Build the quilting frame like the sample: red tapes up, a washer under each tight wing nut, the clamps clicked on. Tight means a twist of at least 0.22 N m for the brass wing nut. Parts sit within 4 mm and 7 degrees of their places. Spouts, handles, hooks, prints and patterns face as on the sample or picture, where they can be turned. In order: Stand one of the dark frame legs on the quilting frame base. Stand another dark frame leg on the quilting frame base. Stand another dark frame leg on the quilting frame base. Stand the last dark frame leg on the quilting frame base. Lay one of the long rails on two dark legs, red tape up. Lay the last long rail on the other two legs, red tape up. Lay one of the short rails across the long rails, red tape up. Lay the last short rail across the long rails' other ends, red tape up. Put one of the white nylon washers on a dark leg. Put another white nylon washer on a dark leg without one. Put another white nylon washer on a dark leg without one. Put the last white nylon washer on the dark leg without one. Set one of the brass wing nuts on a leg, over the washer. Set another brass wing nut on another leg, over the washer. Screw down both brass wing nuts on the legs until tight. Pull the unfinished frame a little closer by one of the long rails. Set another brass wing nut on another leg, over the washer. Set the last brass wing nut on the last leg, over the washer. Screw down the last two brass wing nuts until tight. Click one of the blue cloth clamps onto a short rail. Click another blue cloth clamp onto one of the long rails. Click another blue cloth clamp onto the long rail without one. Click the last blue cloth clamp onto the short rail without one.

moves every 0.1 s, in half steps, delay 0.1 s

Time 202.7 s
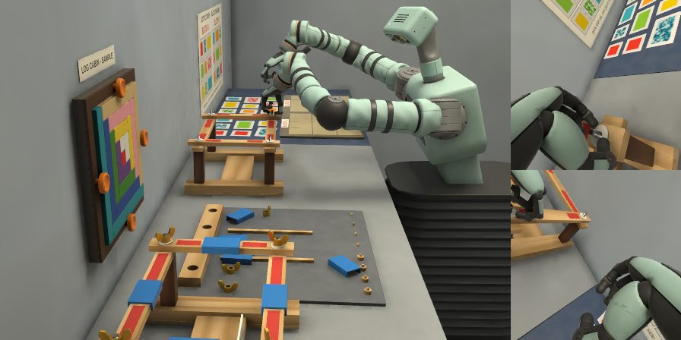C519 R517597767500600500404500472019t514518591i514561592m505537562e594576819 L514613720500600500578500438009t515477591i515447592m505463557e555591637

Lt500499500i500501500
Lt500501500i500499500
Lt500502500
Lt500503500i500497500
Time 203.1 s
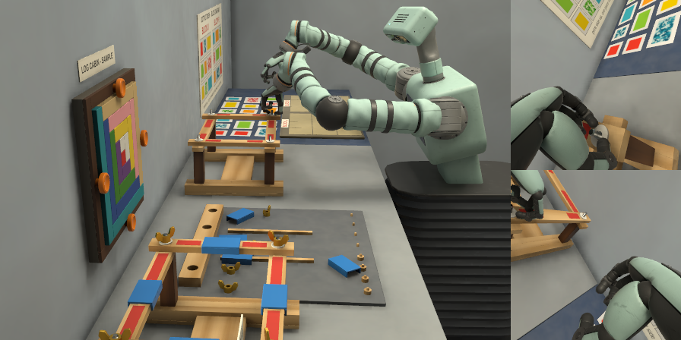C519 R517597767500600500404500472019t514518591i514561592m505537562e594576819 L514613720500600500578500438010t515477591i515446592m505463557e555591637

Lt499506500i499493500m500500502
Lt499504500m500500504
Li499495500m500500504
Lm500500504
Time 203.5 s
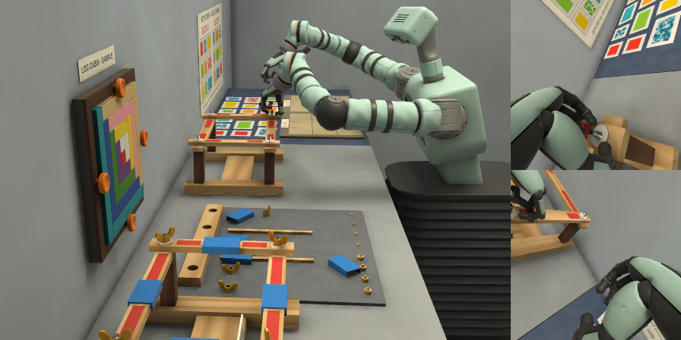C519 R517597767500600500404500472019t514518591i514561592m505537562e594576819 L514613720500600500578500438018t514483591i514440592m505463559e555591637

hold
L503492497
L503470497
L503446497
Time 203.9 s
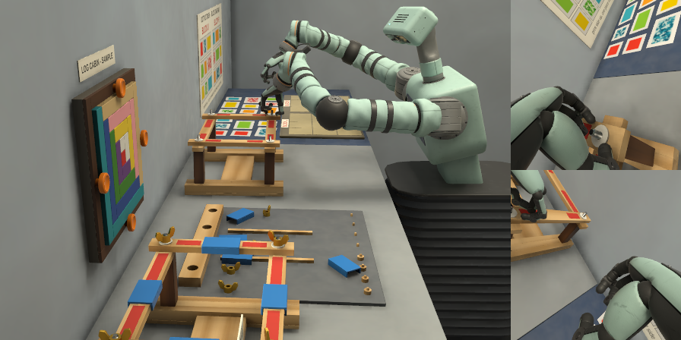C519 R517597767500600500404500472019t514518591i514561592m505537562e594576819 L514612720500600500578500438019t514483591i514439592m505463562e555589637

L504440499
L503446500
L502468499
hold
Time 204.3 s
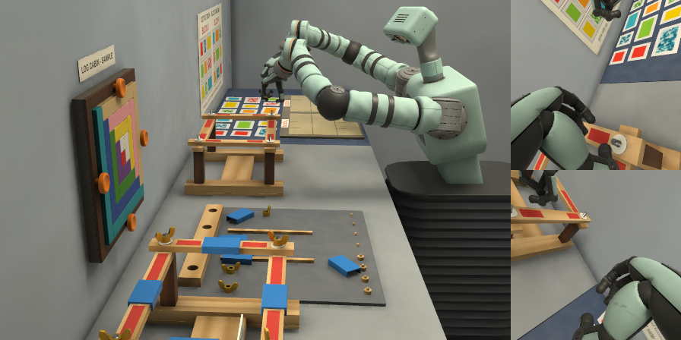C519 R517597767500600500404500472019t514518591i514561592m505537562e594576819 L514601720500600500578500438019t514483591i514439592m505463562e555583639

L502496496
hold
hold
Lt500502503i500497505m500500504
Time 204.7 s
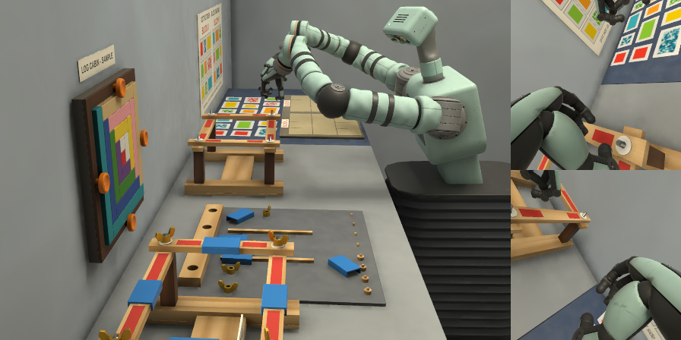C519 R517597767500600500404500472019t514518591i514561592m505537562e594576819 L514601720500600500578500438019t514483591i514439592m505463562e555583639

Lt500509510i500488511m499497519
Lt501520513i502478512m498478536
Lt501524509i503477507m498456538
Lt499520503i504485502m499452525
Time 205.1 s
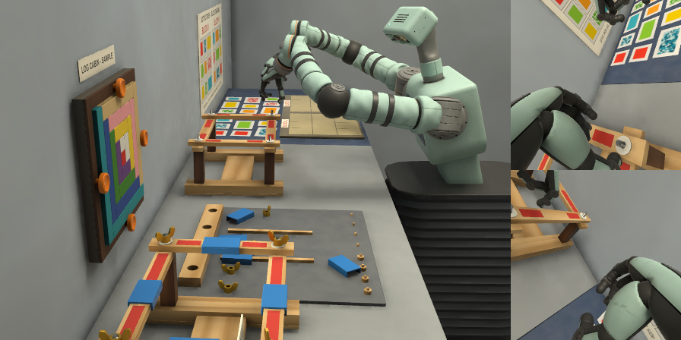C519 R517597767500600500404500472019t514518591i514561592m505537562e594576819 L514601720500600500578500438054t515499604i515418604m504447597e555583639

Lt498511500i503493500m500467508
Lm500482500
hold
Lm500496500
